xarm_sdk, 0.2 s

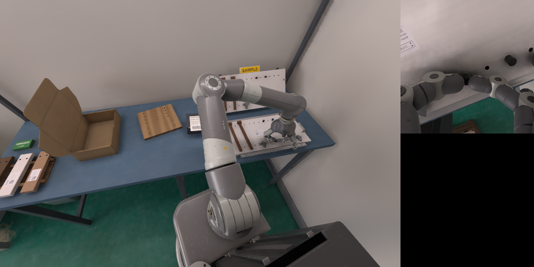R 295 -472 25, -7 -10 -99, -59 -80 12, 5, tips 0 -16 157, 30 95 176, 0 12 159, -30 95 176. Base. Head -23 53. Camera 9 128 747, 56 -24 -79, -39 -92 0
arm.set_servo_cartesian([295.5, -472.3, 25.1, 172.9, -0.1, -36.3])
arm.set_gripper_position(27)
arm.move_thumb(0.0, -16.3, 157.0)
arm.move_index(30.3, 95.1, 175.9)
arm.move_middle(0.0, 11.8, 159.3)
arm.move_ring(-30.3, 94.8, 176.1)
base.move(0.0, 0.0, 0.0)
head.move(-22.8, 52.6)

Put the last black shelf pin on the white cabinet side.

arm.set_servo_cartesian([295.5, -472.4, 22.9, 172.9, -0.1, -36.3])
arm.set_gripper_position(0)
arm.move_thumb(0.0, -5.9, 150.7)
arm.move_middle(0.0, -4.3, 149.6)
head.move(-22.7, 52.6)
